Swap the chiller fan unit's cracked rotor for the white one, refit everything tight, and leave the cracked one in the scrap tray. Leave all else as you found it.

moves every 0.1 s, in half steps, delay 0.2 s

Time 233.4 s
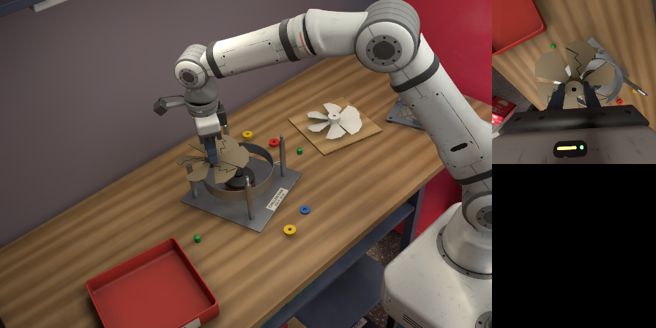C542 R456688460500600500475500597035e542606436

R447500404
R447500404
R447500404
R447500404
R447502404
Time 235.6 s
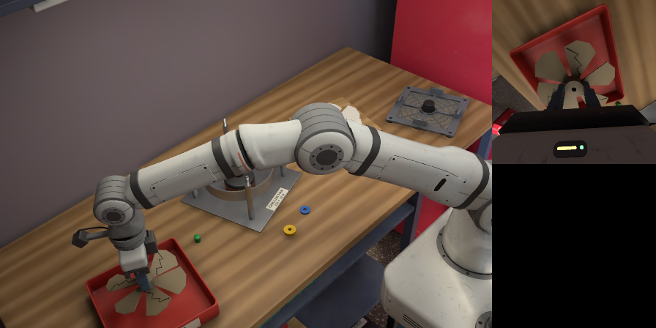C542 R424714401500600500475500597035e514636412

R500566500
R500560500
R500546500
R500532500
R500516500
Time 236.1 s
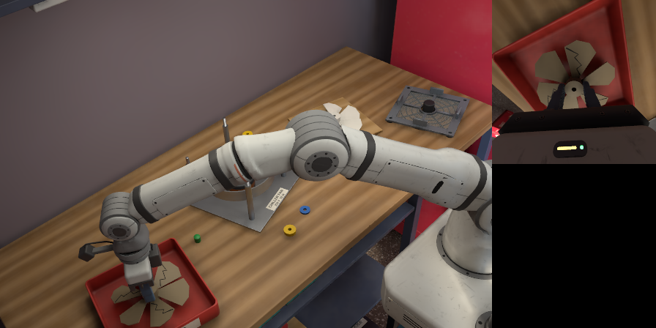C542 R424728401500600500475500597035e511640412

hold
hold
R500500500
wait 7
R500500500500500500515
hold
hold
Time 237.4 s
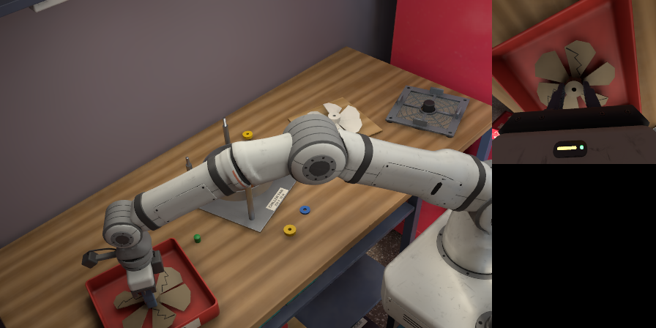C542 R424729401500600500475500597035e511641412

hold
hold
hold
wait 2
R500470500
R502440499
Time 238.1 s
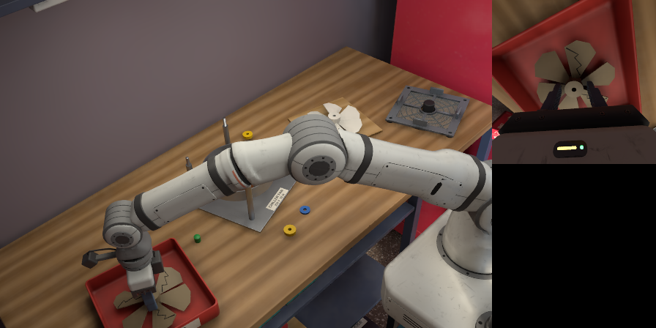C542 R424729401500600500475500597050e511641412

R505410502
R510398509
R517392523
R531400537
R546418555
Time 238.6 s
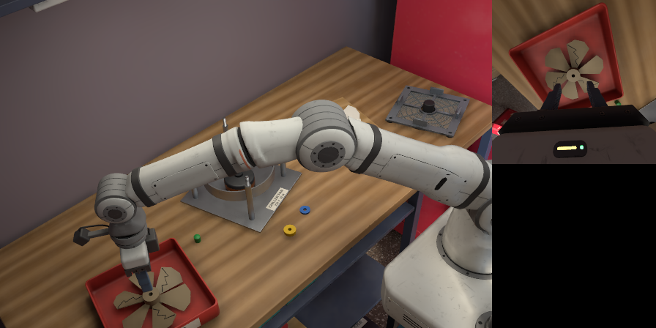C542 R425707403500600500475500597050e516632413

R556438569
R565462582
R570480585
R573492588
R572496589
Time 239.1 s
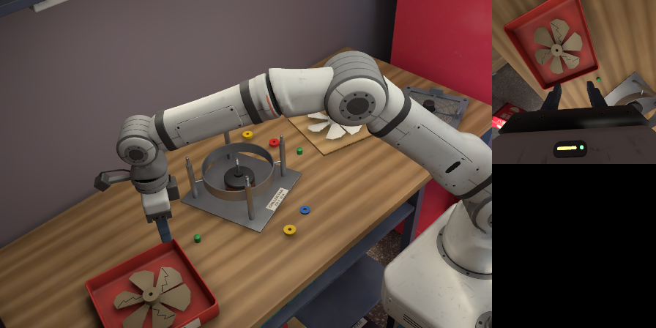C542 R442693424500600500475500597050e531614422

R572498589
R572500589
R572500589
R572500589
R572498589
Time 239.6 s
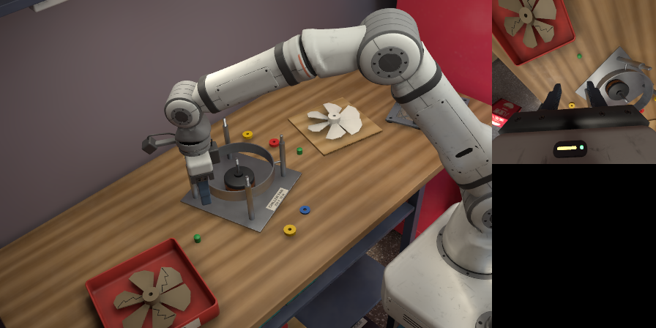C542 R461693447500600499475500597050e545603431

R572498589
R572498589
R572500589502500499500
R572500589
R574500590
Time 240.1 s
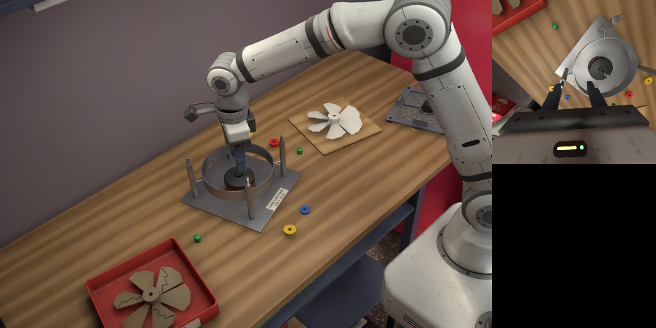C542 R479693471500600500475500597050e557598438

R574498590
R572498589
R570498589
R572500589
R573500588
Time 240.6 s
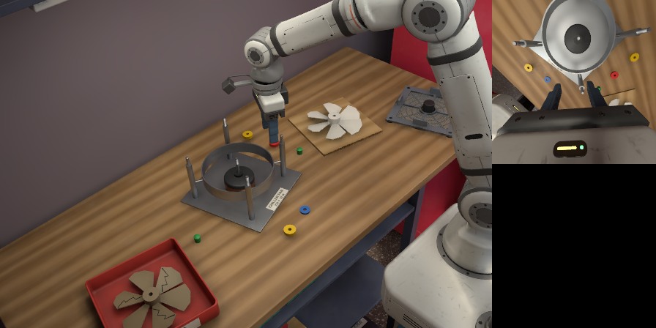C542 R496693492500600500475500597050e566595445

R573500588
R572500589
R572500589
R572500589
R572500589
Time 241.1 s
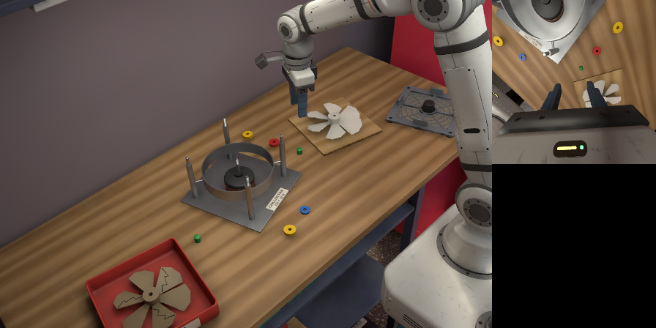C542 R516693517500600500475500597050e572596453

R572504589
R571514587
R566536580
R556558569
R540578549
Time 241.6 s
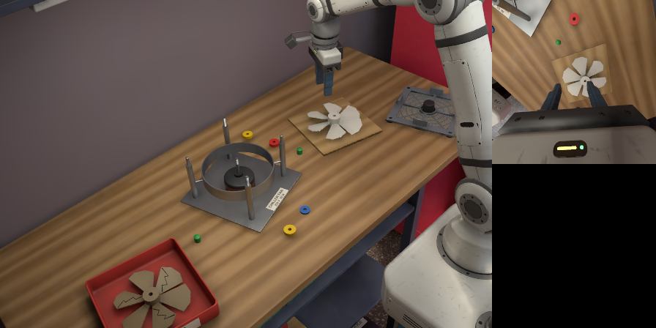C542 R533696538500600500475500597050e575600465

R524584530
R511572513
R504554505
R500534500
R500516500
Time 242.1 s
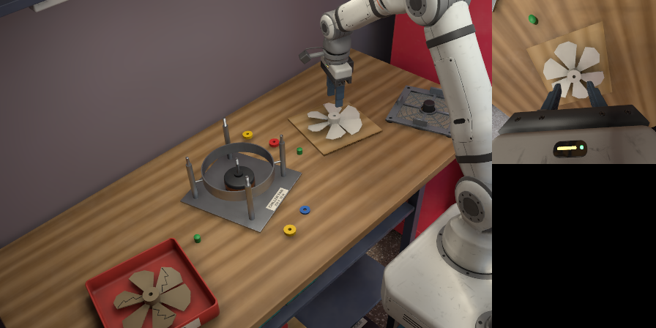C542 R539716545500600500475500597050e574606475

hold
R500500500
hold
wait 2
R500520500
R500542500
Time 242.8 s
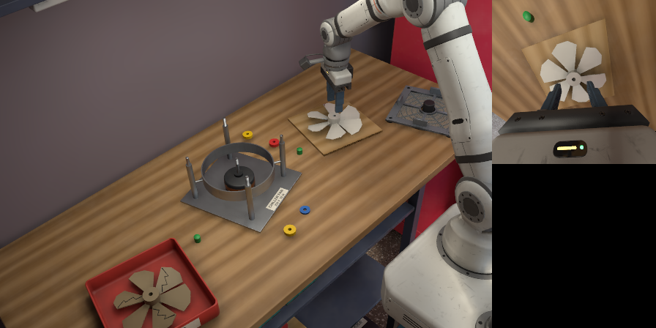C542 R539717545500600500475500597050e573607476

R500550500
R500542500
R499528498
R498516501
hold
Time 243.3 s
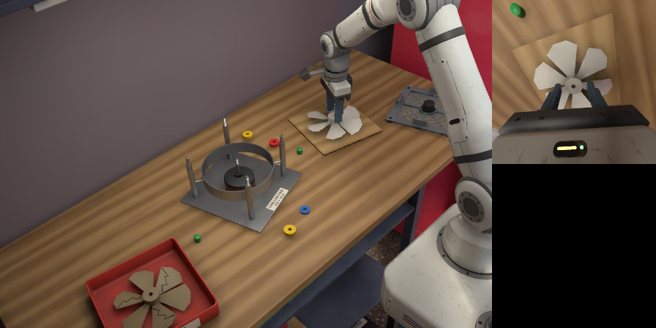C542 R538727545500600500475500597050e571611480

R500500500
R502498499500500500474
hold
R500500500
hold
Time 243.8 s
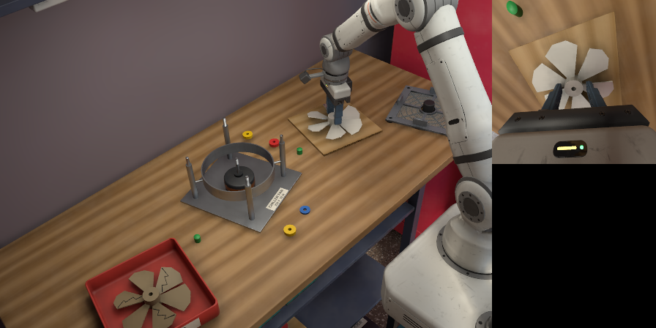C542 R538728545500600500475500597038e571611481

hold
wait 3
R500470500
R500438500
R499406496
R493394492
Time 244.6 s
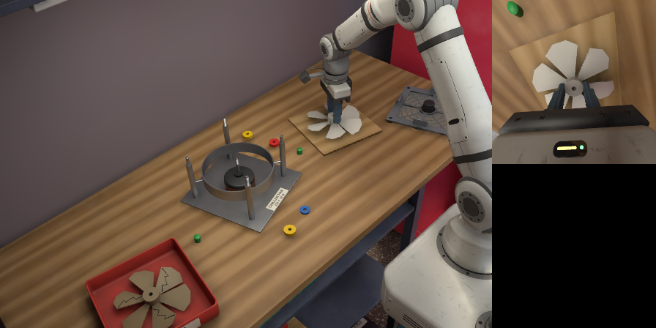C542 R538724546500600500475500597034e572609478

R481390484
R469396473
R450412457
R434432443
R422456433
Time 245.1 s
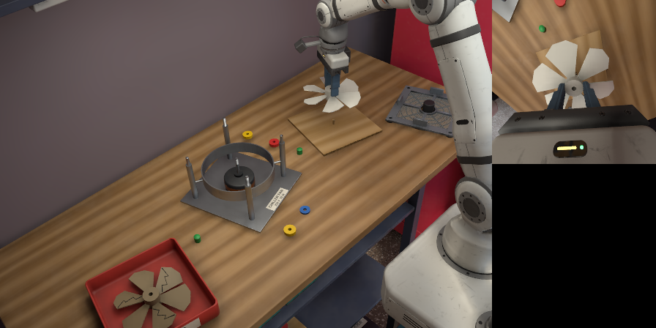C542 R534698541500600500475500597034e575601466

R418476428
R415490427
R413498426
R412500424
R412500424
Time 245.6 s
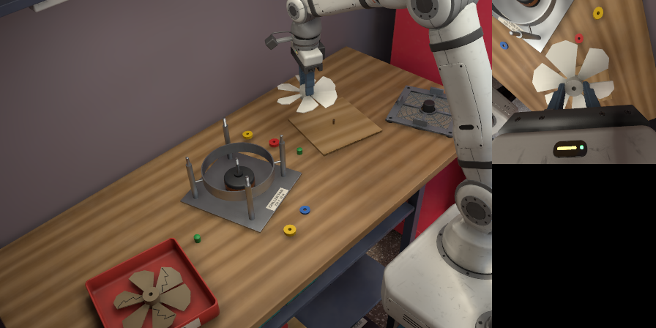C542 R511689521501600500475500597034e569598457

R413500426
R413500426
R414500425
R414500425
R420500429
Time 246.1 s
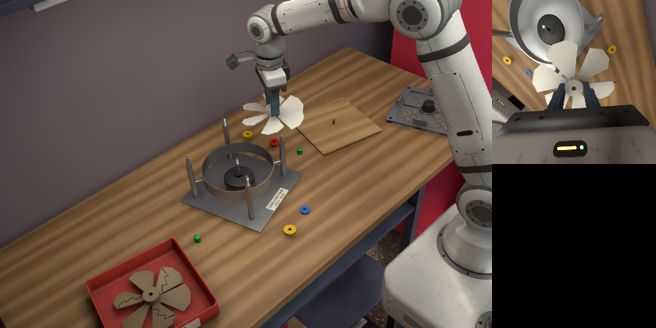C542 R490689503501600500475500597034e559600451

R426500438
R443500451
R459502464
R478506481
R491506493
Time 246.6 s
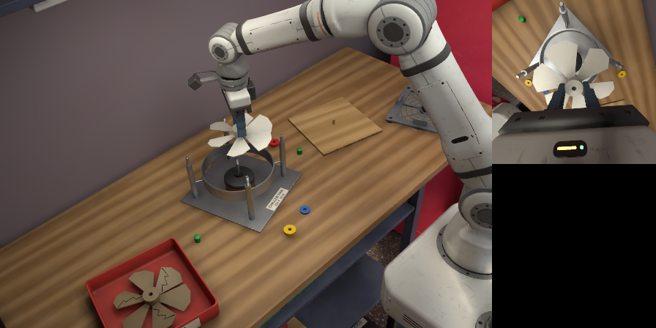C542 R472690487500600500475500597034e550604447

hold
R501500502
hold
hold
hold
R502518499
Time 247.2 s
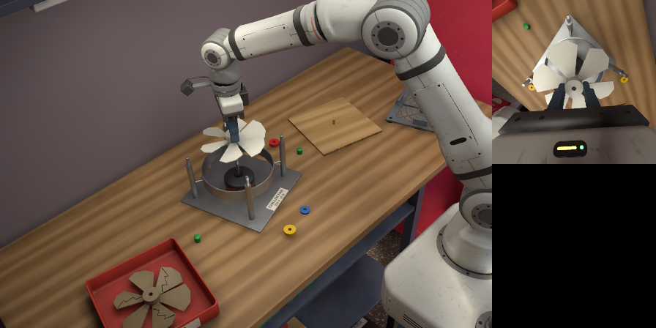C542 R470691486500600500475500597034e549604447

R502536499
R500546500
R500544500
R500536500
R502524499
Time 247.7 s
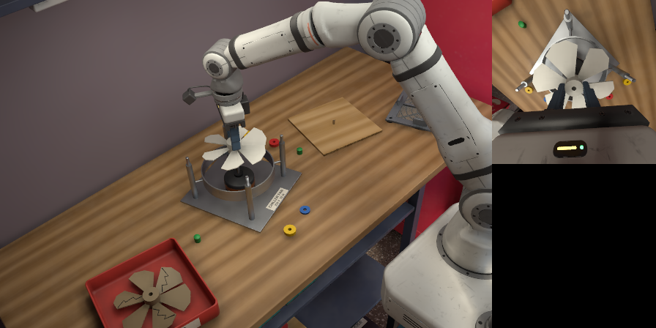C542 R470699486500600500475500597034e547606448

R500512500
hold
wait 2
R502500499
R500506500
R500510500
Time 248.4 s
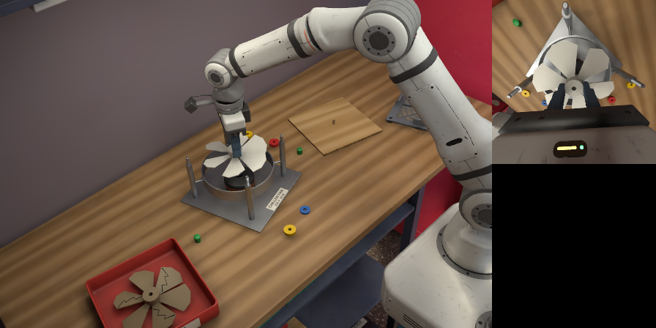C542 R470703486500600500475500597034e546607449

R500512500
R500512500
R500510500
R500510500
R502510499
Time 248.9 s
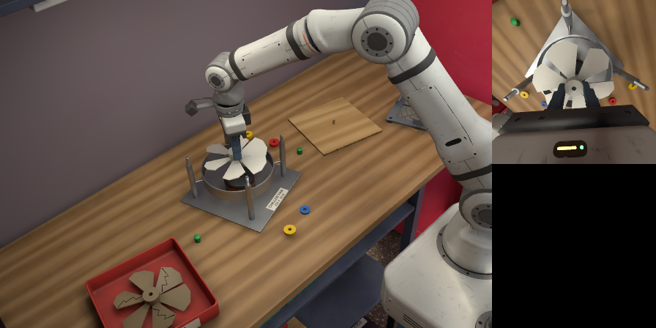C542 R470705486500600500475500597034e545607449

R502512499
R500512500
R500510500
R500510500
R500510500
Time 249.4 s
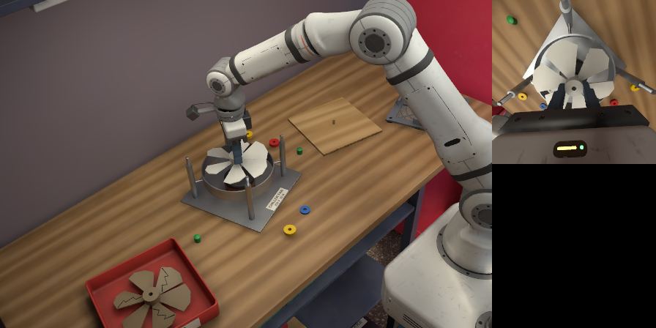C542 R470709486500600500475500597034e544608450

R500512500
R500512500
R500510500
R500510500
R500512500
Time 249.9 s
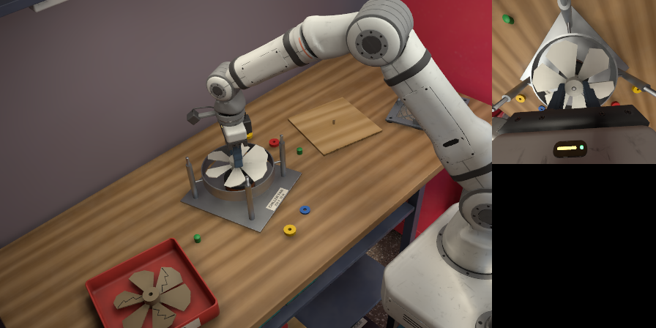C542 R470712486500600500475500597034e543609450

R500512500
R500510500
R500510500
R500510500
R500508500
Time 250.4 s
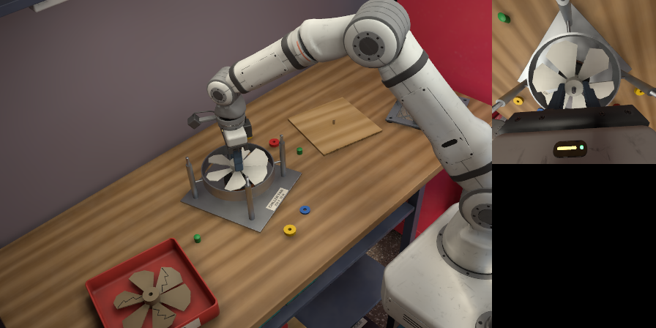C542 R470715486500600500475500597034e542610451

R500504500
hold
hold
R500504500500500500512
hold
hold
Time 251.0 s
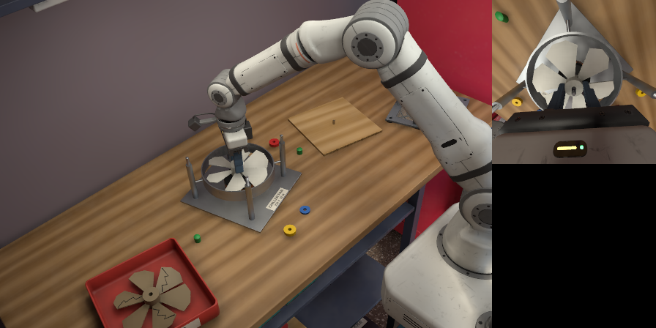C542 R470716486500600500475500597034e542610451

hold
R502498499
hold
hold
R500470500500500500490
R502438499
